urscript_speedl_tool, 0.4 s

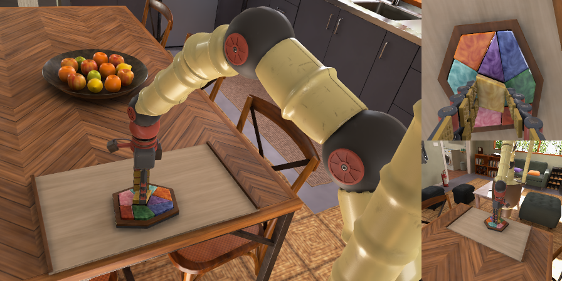R -96 768 781, 0 100 0, 22 0 -98, 40. Camera 842, 8 58 81, 99 -13 0

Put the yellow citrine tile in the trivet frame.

speedl(in_tool([0.000, -0.001, 0.020, 0.00, 0.00, 0.00]), a=5)
rq_move(189)
